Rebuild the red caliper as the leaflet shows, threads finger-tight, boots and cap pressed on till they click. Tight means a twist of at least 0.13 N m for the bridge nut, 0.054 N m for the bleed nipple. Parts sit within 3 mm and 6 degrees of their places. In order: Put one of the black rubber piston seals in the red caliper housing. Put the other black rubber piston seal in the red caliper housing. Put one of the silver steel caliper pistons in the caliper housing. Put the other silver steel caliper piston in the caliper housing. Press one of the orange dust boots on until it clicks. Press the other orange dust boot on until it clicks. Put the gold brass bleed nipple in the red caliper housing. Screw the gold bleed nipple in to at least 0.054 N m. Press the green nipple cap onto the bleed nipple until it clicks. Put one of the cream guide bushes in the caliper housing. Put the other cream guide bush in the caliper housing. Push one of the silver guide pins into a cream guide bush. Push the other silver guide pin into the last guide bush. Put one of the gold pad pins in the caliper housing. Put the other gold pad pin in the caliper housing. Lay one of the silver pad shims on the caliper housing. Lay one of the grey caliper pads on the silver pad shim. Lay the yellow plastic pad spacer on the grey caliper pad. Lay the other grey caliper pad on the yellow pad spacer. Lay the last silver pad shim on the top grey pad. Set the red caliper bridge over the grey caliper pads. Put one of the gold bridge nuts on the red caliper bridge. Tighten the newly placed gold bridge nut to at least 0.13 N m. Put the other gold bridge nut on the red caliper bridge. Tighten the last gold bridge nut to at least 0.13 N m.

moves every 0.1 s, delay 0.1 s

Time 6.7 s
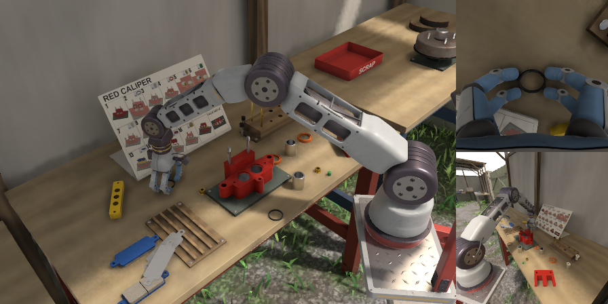C538 R438735513500600500468500405037t518473631i518526630m482526630r482474630e518628487

R500501500
hold
R500502500
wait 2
Rt500503500i500497500m500497500r500503500
Rt500505500i500496500m500495500r500505500
Ri500495500
Ri500496500m500495500r500505500
R500501500t500502501i500496501m500495501r500504501
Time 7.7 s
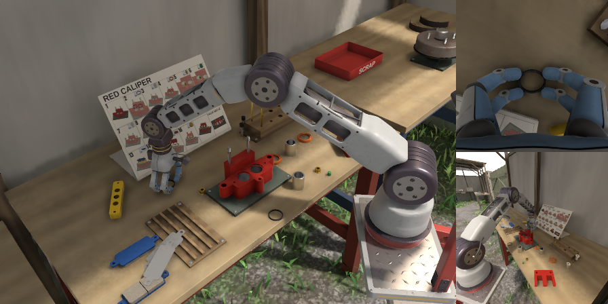C538 R438736513500600500468500405029t518478630i518523630m482522630r482478630e517628487

Rt500497500i500500501m500500501r500500501
Rt500497500m500500499r500500499
Ri500501499m500501499r500500499
hold
Rt500501500i500499500m500498500r500502500
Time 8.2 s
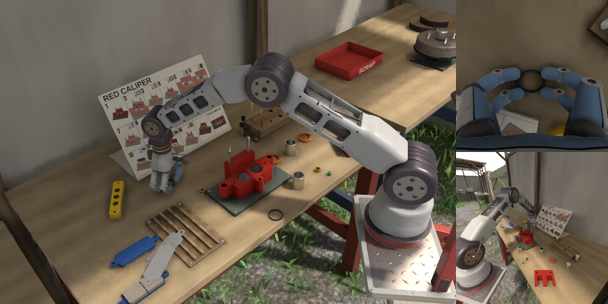C538 R438736513500600500468500405030t518476630i518521630m482521630r482478630e517628487

Rm500498500
hold
hold
R501492500
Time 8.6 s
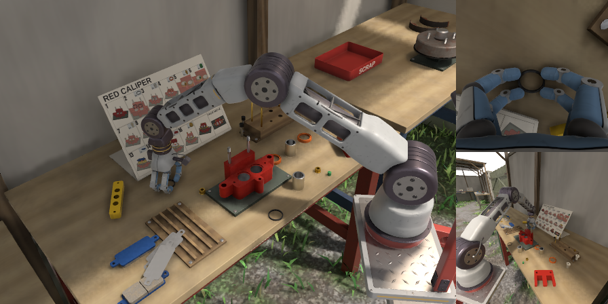C538 R438736513500600500468500405028t518476630i518521630m482521630r482479630e517628487

R504482499500501500500
R515471498500504500500
R526465496500506500500
R535459495500508500500
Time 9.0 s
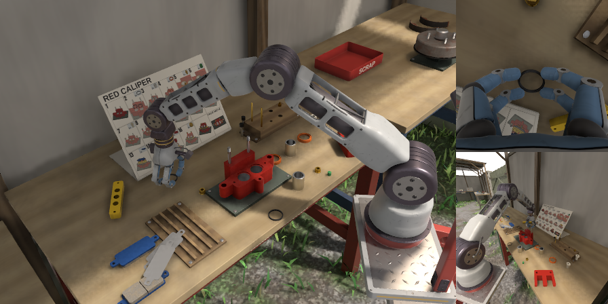C538 R443727513500600500465500406028t518476630i518521630m482520630r482479630e521623486

R539458494500509499500
R541457494500510499500
R542458494500510500500
R543460494499510500500
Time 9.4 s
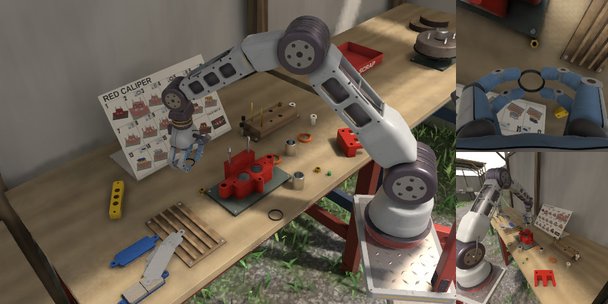C538 R459709509500600501452500412028t518476630i518521630m482520630r482480630e536604482

R545462494499511499500
R548466493500512499500
R551473492500512499500
R553487492500513499500
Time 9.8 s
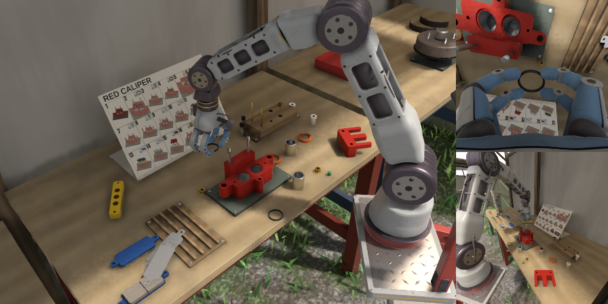C538 R479693506499600500438500421028t518476630i518521630m482520630r482480630e556589476

R552504493500513499500
R541526494500510499500
R527544496499506499500
R513550498
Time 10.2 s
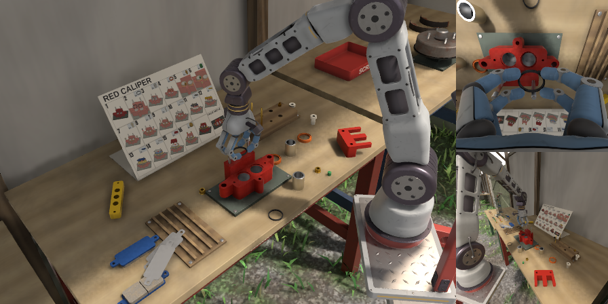C538 R499699502500600500426500433028t518476630i518521630m482520630r482480630e572582472

R505546499500501500500
R501535500
R500523500
R500511500
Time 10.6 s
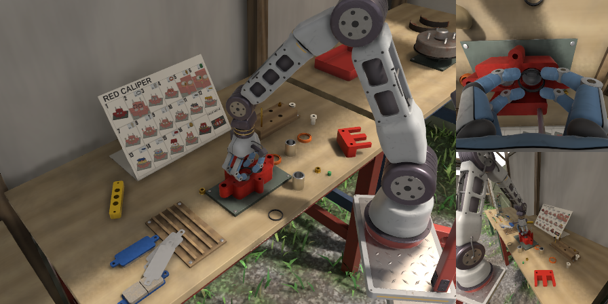C538 R501716501500600500425500434028t518476630i518521630m482520630r482480630e564586475

hold
hold
hold
R497502502
R495505504
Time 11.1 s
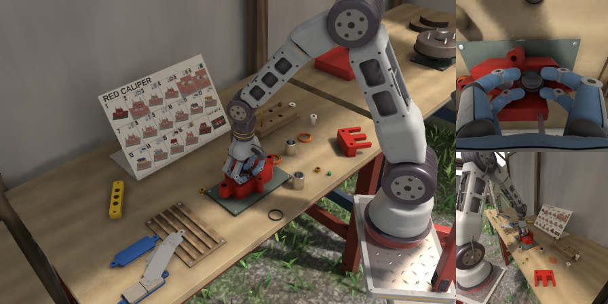C538 R501718502500600500425500434028t518476630i518521630m482520630r482480630e562587476

hold
R499501501
R500501500
R500503500
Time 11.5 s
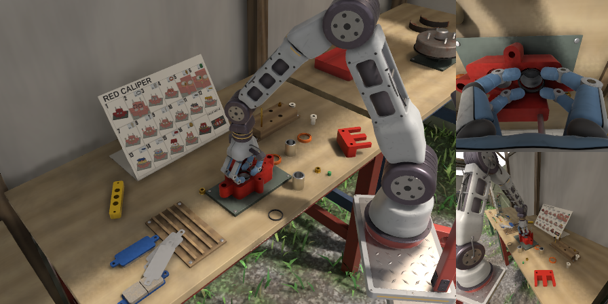C538 R500719503500600500425500434028t518476630i518521630m482520630r482480630e560588477

Ri500501500m500501500r500499500
Rt500499500i500503500m500504500r500496500
Rt500498500i500505500m500506500r500495500
Rr500495500
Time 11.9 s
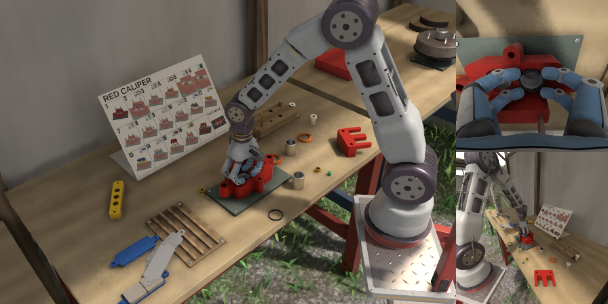C538 R500720503500600500425500434030t518476630i518522630m482522630r482478630e559588477

Rr500497500
hold
hold
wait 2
R502491498
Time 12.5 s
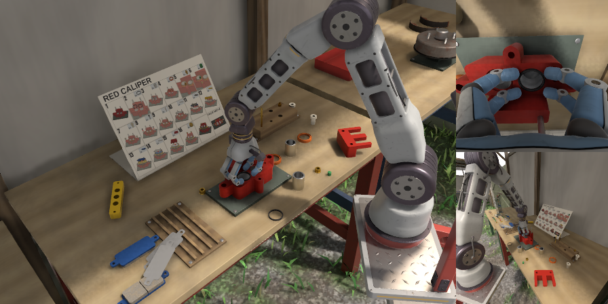C538 R500720503500600500425500434035t518474630i518526630m482526630r482474631e560588477

R506483494t500499500i500501500m500501500r500499500
R517486480
R528497467
R536506459
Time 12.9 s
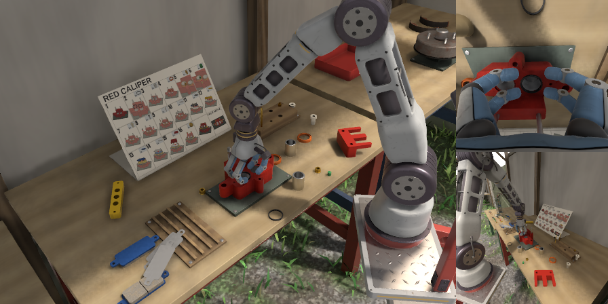C538 R505715496500600500425500434037t518474630i518526630m482527630r482473631e565585474

R538514457
R535522461
R528526468
R517525481
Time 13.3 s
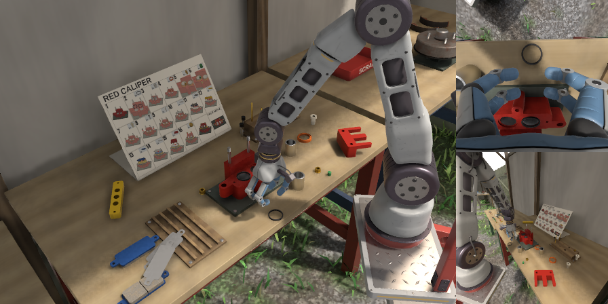C538 R519722479500600500425500434037t518473630i518527630m482527630r482473631e572581466

R508520491
R503512497
hold
hold
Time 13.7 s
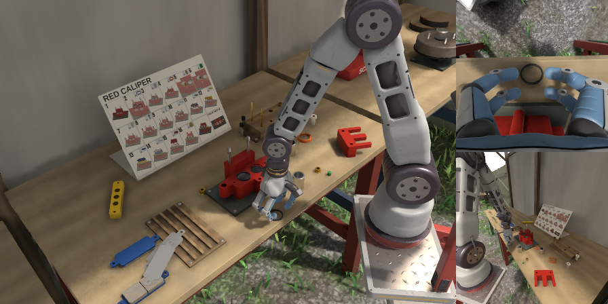C538 R523729475500600500425500434037t518473630i518527630m482527630r482473631e567583466

hold
hold
R500507501500501500500
R500515501
R500517500
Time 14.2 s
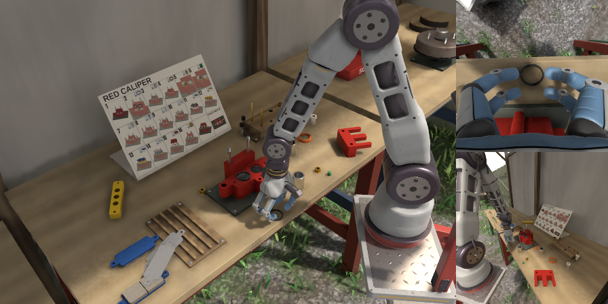C538 R522731475500600500424500434037t518473630i518527630m482527630r482473631e566584466

R500513500
R500507500
hold
hold
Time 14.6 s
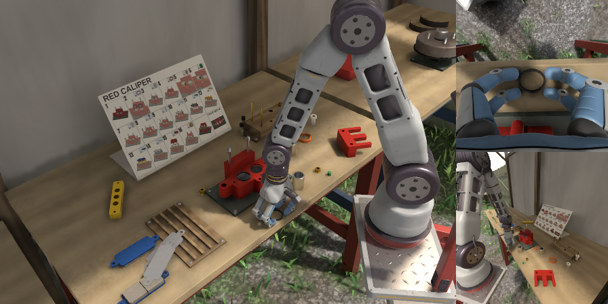C538 R522735475500600500424500435037t518473630i518527630m482527630r482473630e560586467

Rt500502501i500499501m500499501r500501501
Rt500505501i500496501m500495501r500504501
hold
Ri500495500m500495500r500505500
Rt500502500i500495500m500495500r500505500
Rt500497500i500495500m500498500r500505500
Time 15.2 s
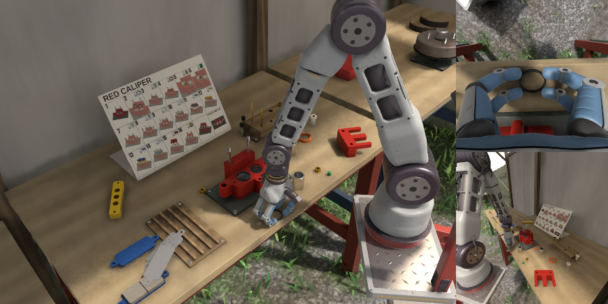C538 R522735475500600500424500434029t518478631i518523631m482523631r482477631e560586467

Rt500497500i500499500r500501500
Rt500498500
hold
hold
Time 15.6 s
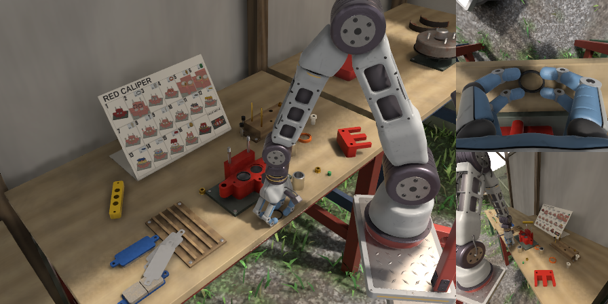C538 R522735475500600500424500435028t518476630i518520630m482521631r482479630e560586467

R500493501
R499484503
R496474512t500502500i500498500m500498500r500502500
R492469522
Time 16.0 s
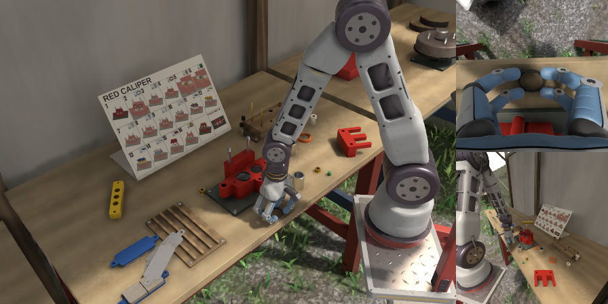C538 R522732476500600500424500434028t518476631i518521630m482521631r482479631e564585467

R491472524
R495486514
Rm500499499
hold
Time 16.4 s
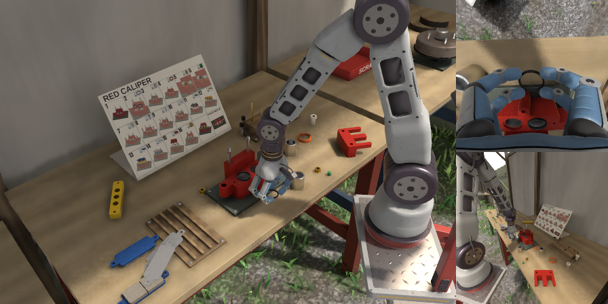C538 R520722484500600500424500435026t518478631i518519631m482520631r482480631e572582468

R500498500
R500491502
R498485507
R493483518
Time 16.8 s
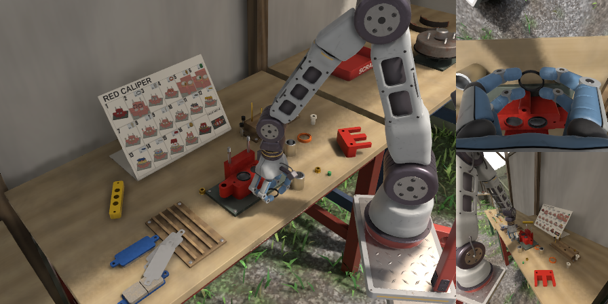C538 R520720484500600500424500434025t518478631i518519631m482519630r482481631e573581468

R489486530t500501499i500499499m500498500r500502499
R485492540
R484497544t500501500i500499500
R485501541m500499500r500501500
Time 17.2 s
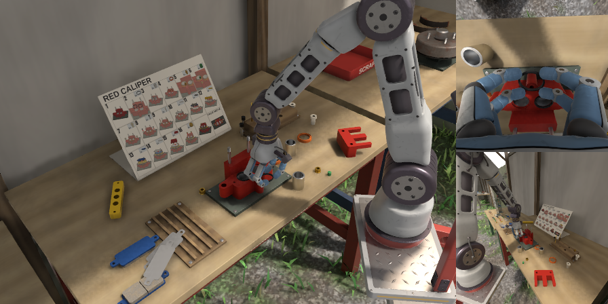C538 R516714496500600500424500435024t518478630i518519630m482518630r482481630e574581471

R488503533
R493509519
R497511508
R499507502t500501500i500498500m500499500r500501500
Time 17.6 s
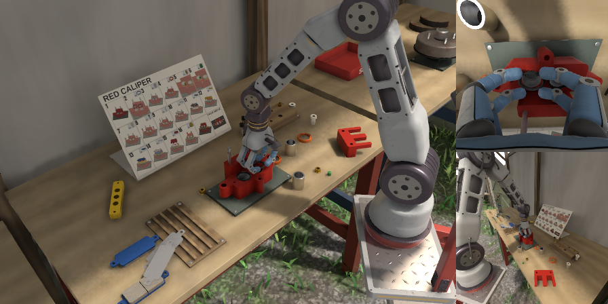C538 R511716510500600499424500435024t518479631i518519631m482518630r482482630e568585478

hold
hold
hold
R498502501t500501500m500499500r500502500
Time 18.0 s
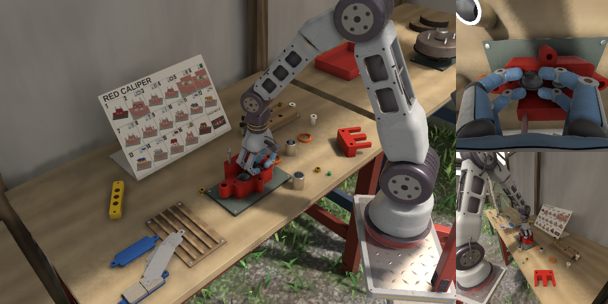C538 R511718511500600500424500434022t518479631i518517631m482517630r482482630e567585479

R497504502
hold
Rt500502500i500498500m500499500
R500502500
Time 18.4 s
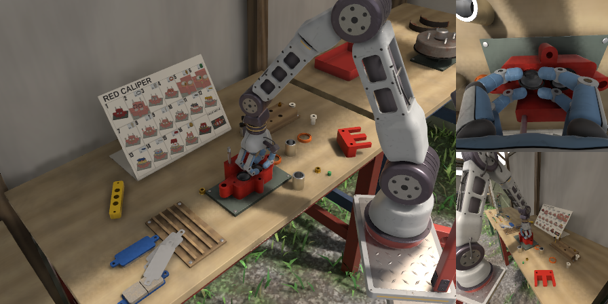C538 R510719511500600500424500434021t518480631i518517631m482517630r482484631e566586480

R500503500i500499500
Rt500499500
Ri500501500m500501500r500499500
Rt500498500i500502500
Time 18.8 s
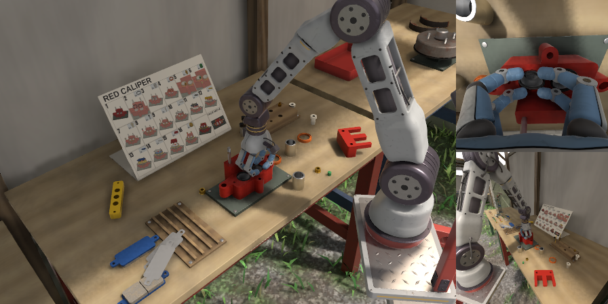C538 R510720511500600500424500435019t518481631i518516631m482516630r482484631e565586480

Rt500498500i500503500m500502500r500498500
Rt500497500m500502500r500498500
Rt500496500i500504500m500504500r500496500
Rt500494500i500509500m500509500r500492500
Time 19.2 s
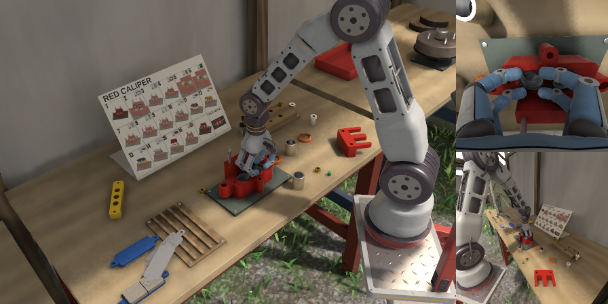C538 R510720511500600500424500435024t518478631i518518631m482518630r482482631e565586480

Rt500496500i500510500m500510500
Rt500498500
Ri500502500m500502500
Rt500501500i500499500r500499500
